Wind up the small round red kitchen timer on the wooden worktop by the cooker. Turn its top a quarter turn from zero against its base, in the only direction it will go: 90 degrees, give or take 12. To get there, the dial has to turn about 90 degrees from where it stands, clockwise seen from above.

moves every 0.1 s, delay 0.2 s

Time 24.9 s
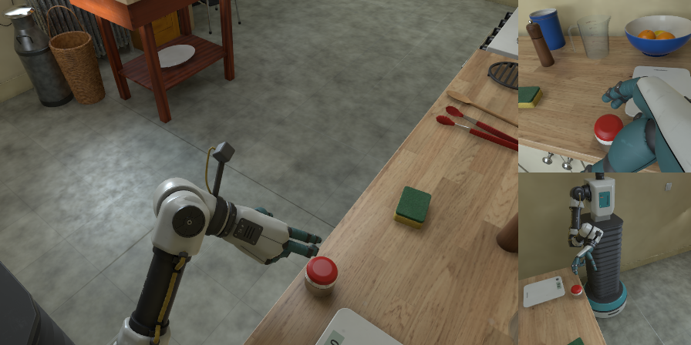C546 R515649351551571549574493433091t515494624i523600625m506600625r490540566l479539559e444657281

R510516478506510499500
R507511484504507498500
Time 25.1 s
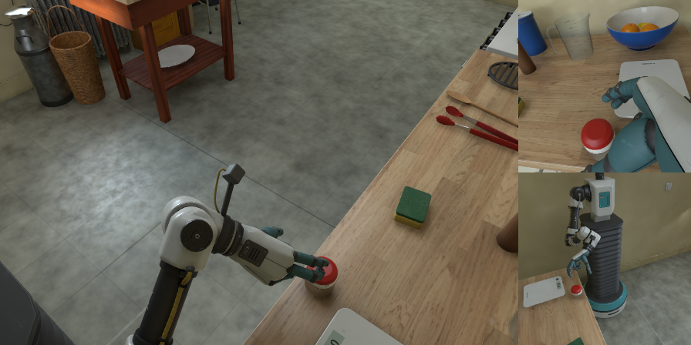C546 R519654344557568547566497425091t515494624i523600625m506600625r490540566l479539559e445656274

R503505492502504499500
hold
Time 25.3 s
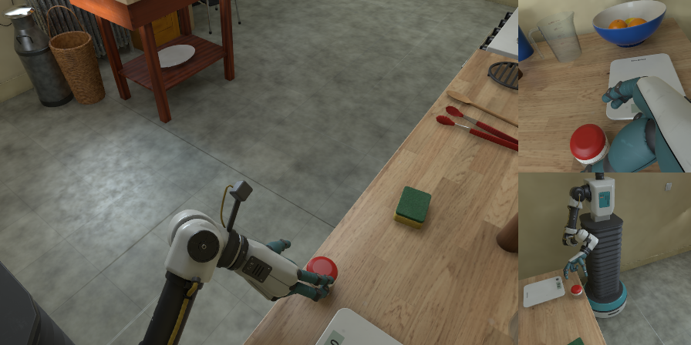C546 R521657339561565546561499421091t515494624i523600625m506600625r490540566l479539559e446656269

hold
R499498501
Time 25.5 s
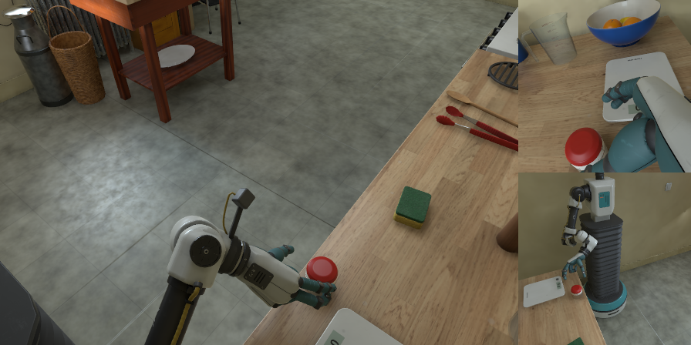C546 R522658338562564545559500419091t515494624i523600625m506600625r490540566l479539559e446655267

hold
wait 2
R498497501
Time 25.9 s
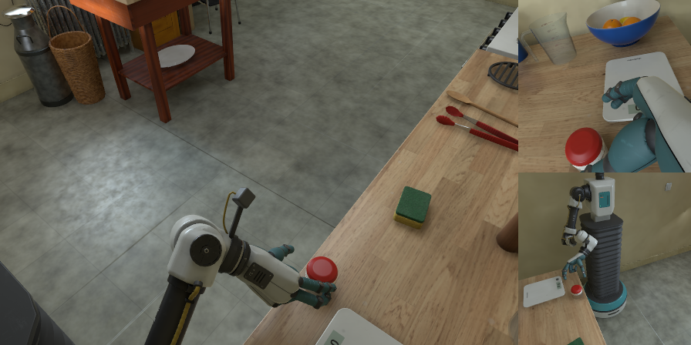C546 R522658338562564545559500419091t515494624i523600625m506600625r490540566l479539559e446655267

hold
hold
hold
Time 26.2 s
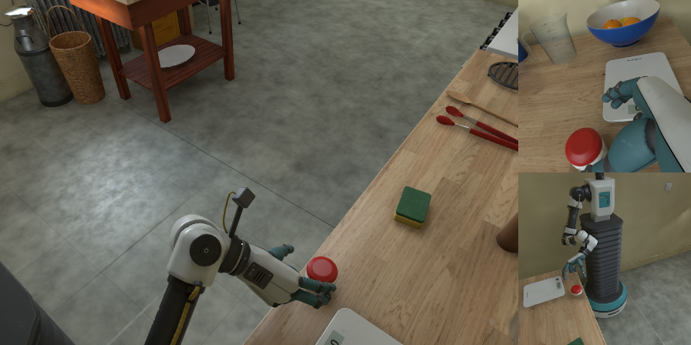C546 R522658338562564545559500419091t515494624i523600625m506600625r490540566l479539559e446655267

R505505505t500505500i500495500m500495500
R511513511
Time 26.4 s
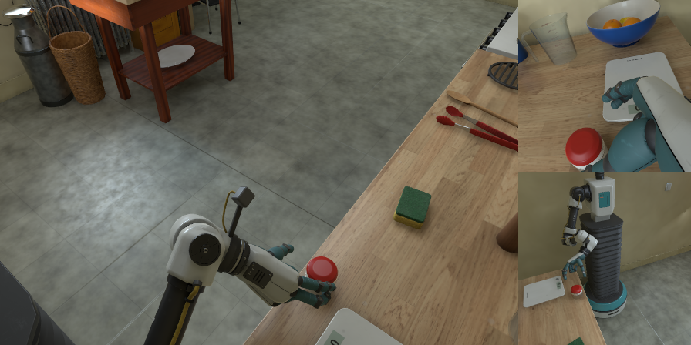C546 R521658338562564545559500419091t515494624i523600625m506600625r490540566l479539559e446655267

R514519513t500504500i500495500m500495500
R514521513t500504500i500495500m500495500
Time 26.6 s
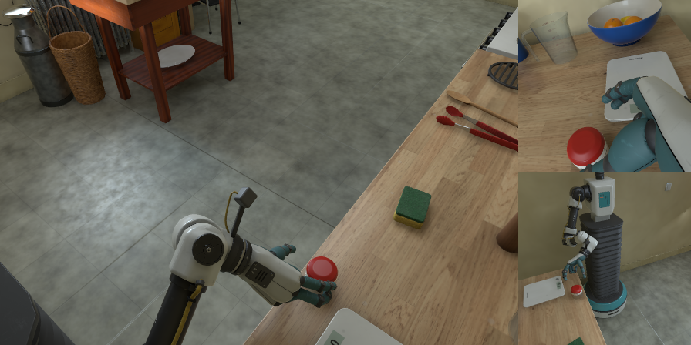C546 R523660339562564545559500419085t515497625i523596625m506597625r490540566l479539559e446655268

R511518510t500504500i500495500m500495500
R507515507t500504500i500495500m500495500
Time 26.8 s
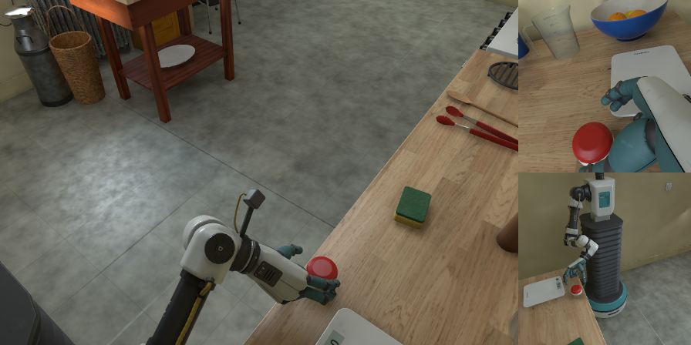C546 R526663341562564545559500419081t515499625i523594625m506595625r490540566l479539559e446656271

R503509503t500504500i500495500m500495500
R501506501t500504500i500495500m500495500
